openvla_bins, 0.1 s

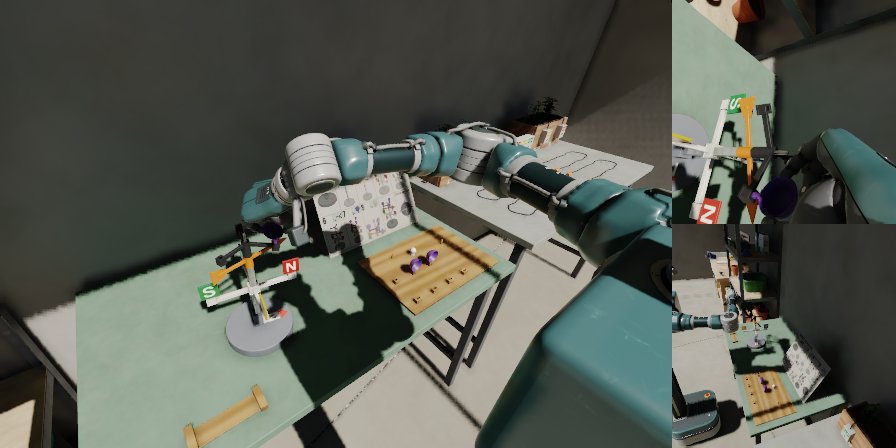R -127 10 636, 5 42 91, -100 0 6, 23, tips 16 21 124, 15 73 125, 6 44 67, -10 41 60, -21 40 54. Base. Camera 683, 2 -83 -56

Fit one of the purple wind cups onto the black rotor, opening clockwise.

128 130 129 128 128 128 22 128 128 128 128 128 128 128 128 128 128 128 128 128 128 128 128 128 128
